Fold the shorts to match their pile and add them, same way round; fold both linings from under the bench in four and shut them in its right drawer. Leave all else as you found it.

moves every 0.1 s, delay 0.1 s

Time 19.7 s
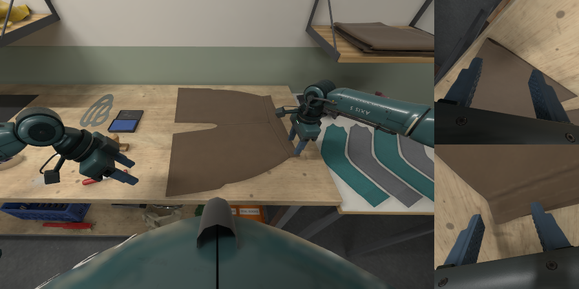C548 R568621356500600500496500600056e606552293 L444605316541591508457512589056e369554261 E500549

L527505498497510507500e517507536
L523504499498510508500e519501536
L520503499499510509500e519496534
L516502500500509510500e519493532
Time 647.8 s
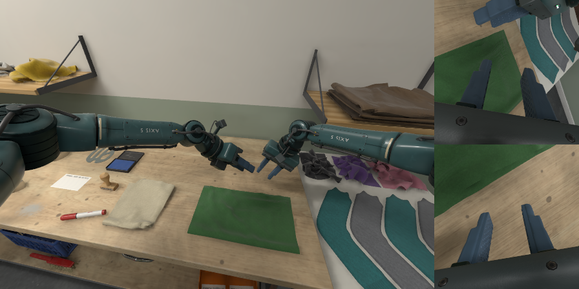C534 R542614370463592513416461537036e596545299 L526591354580559511554438443036e424534309 E500534

L524481504469468480500e510491501
L517486508468465480500
L511492511467464481500
L505498513466464482500
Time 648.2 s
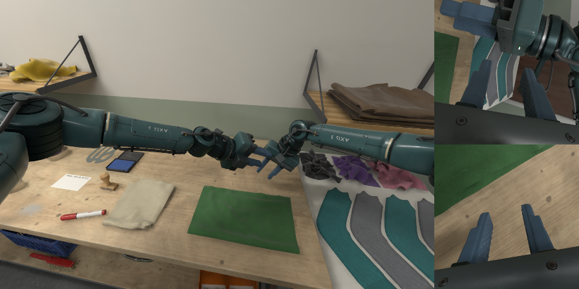C534 R542614370463592513416460537036e596545299 L536584356585542530543410506036e428531309 E500534

L502503514465464483500
L498510512464463484500e511503502
L495517507464463485500e511505502
L492523501465463487500e512505502
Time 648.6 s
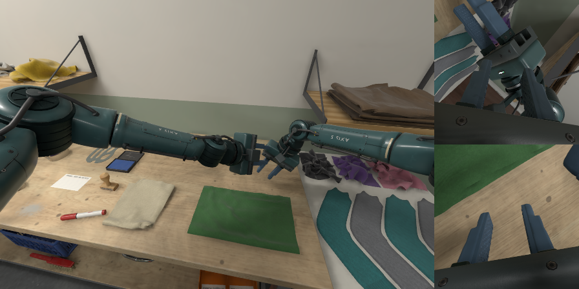C534 R542614370463592513416460537036e596545299 L536586362573545552499425566036e433531310 E500534

L490525495466464489500e513505502
L487529488467465492500e511503501
L486531482469467494500e512503501
L486530477471469497500e512504501
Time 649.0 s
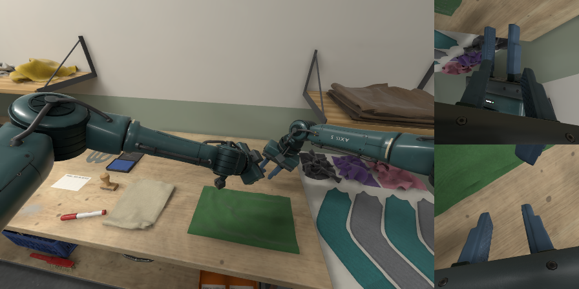C534 R542614370463592513416461537036e596545299 L531598358551564558449467580036e438533311 E500534

L485529472473471499500e512504501
L485526468475473501500e509501500
L485522466477475503500e510502500
L486518466479477504500e509502500
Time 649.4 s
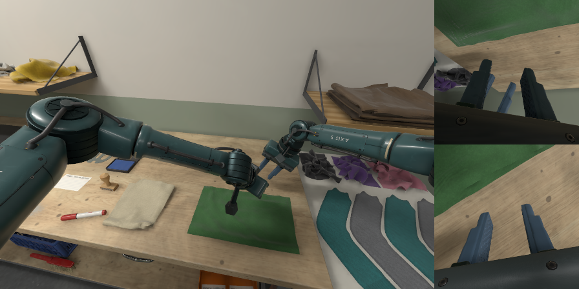C534 R542614370463592513416461537036e596545299 L525610346528585545418497558036e442534311 E500534

L488515467482480505500e508502500
L489512469484483505500e507503500
L490509472486486505500e505503500
L491506476489489505500e504502500
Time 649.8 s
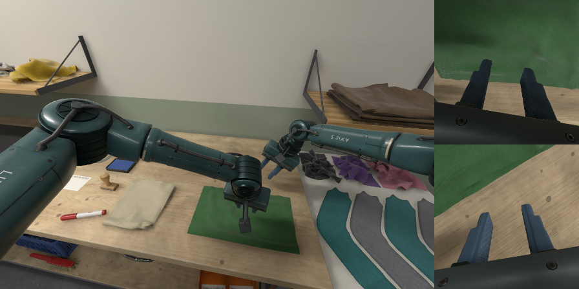C534 R542614370463592513416460537036e596545299 L520616332512596527405503532036e445535311 E500534

L493504481492492504500e504501500
L496503486494494503500e503502500
L497501491496496502500e502501500
L499500496498498501500e501501500
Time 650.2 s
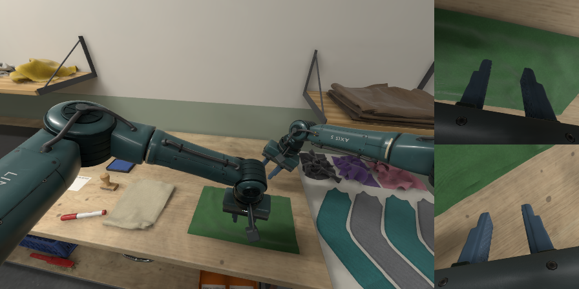C534 R542614370463592513416460537036e596545299 L517618324504599516402500520036e446536311 E500534

Le501500500
hold
hold
hold
R499500500
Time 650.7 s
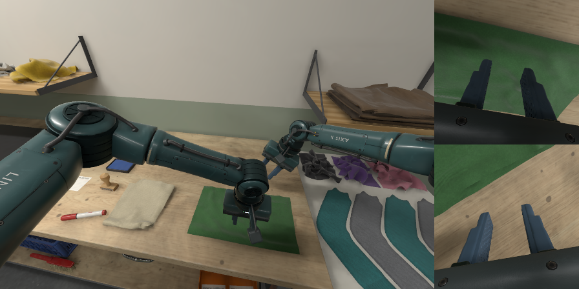C534 R542614370463592513416460537036e596545299 L517618324503599515402500519036e446536311 E500534

R496499501501500501500
R490498502501500504500
R483496503502500506500
R477495504503500508500e497499501
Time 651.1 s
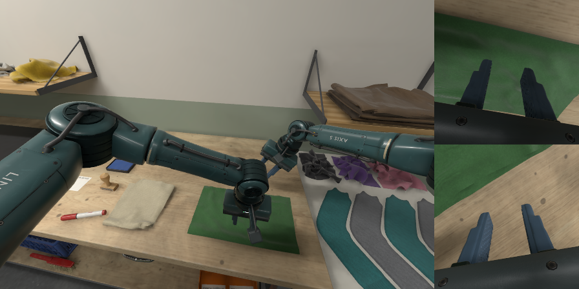C534 R539613371459590514417457537036e596546299 L517618324503599516402500520036e446536311 E500534

R471492505504500511500e495496503
R466489507505501513500e494500504
R462487508506502514500e494500503
R459484509506503516500e493499503
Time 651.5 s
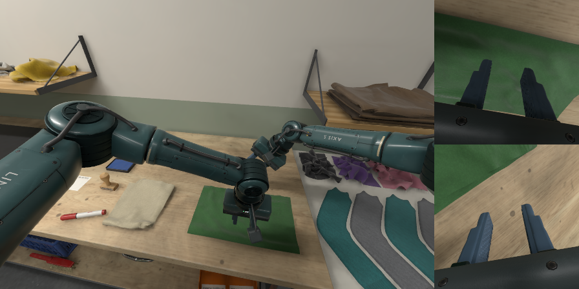C534 R524608374443579522428439534036e593545301 L517617324503599515402500520036e446536311 E500534

R458481510506505518500e492500504
R459480512506508519500e491502505
R460477514505511519500e490500505
R464476516504513519500e489499505
